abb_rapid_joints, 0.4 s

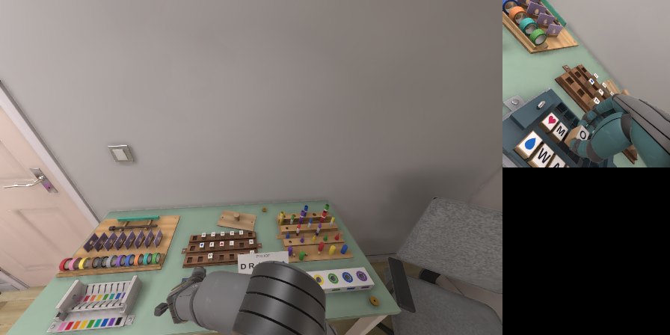R joints -76 19 -14 126 -60 33 116, 312 302 67, 0 0 -100, 100 -1 0, 17, tips 13 25 104, 18 54 105, 3 54 105. Torso joints 509. Base. Camera 28 152 723, 84 -8 -53, -9 -100 0
MoveAbsJ [-76.3,19.1,-13.8,125.7,-60.2,33.5,115.6], vmax, fine, tool0;
g_MoveTo 16.7;
Set_thumb [13.2,24.7,104.2];
Set_index [18.0,53.8,105.0];
Set_middle [3.4,54.2,105.4];
Set_torso [509.3];
Set_base [0.0,0.0,0.0];

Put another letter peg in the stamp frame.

MoveAbsJ [-76.5,19.9,-14.0,125.9,-61.2,32.7,116.6], vmax, fine, tool0;
g_MoveTo 2.1;
Set_thumb [14.5,42.8,97.6];
Set_index [16.9,42.2,101.2];
Set_middle [3.4,47.4,102.5];
Set_base [0.0,-0.1,0.0];
